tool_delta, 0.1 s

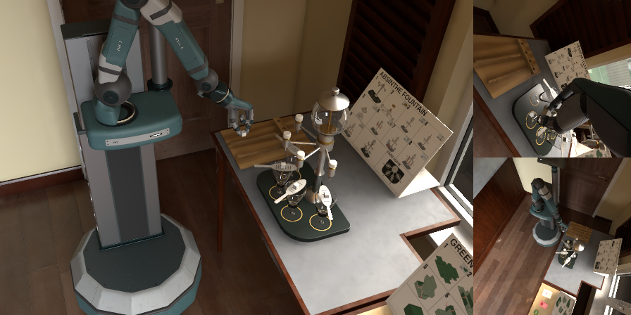R 65 1180 1428, 16 93 -33, 87 2 48, 4, tips 15 32 124, 16 58 125, 7 45 64. Base. Camera 1415, 2 67 74, 100 -4 0

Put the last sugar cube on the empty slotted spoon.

R496518506497496497496t501507498i501494498m500500500 B500500500
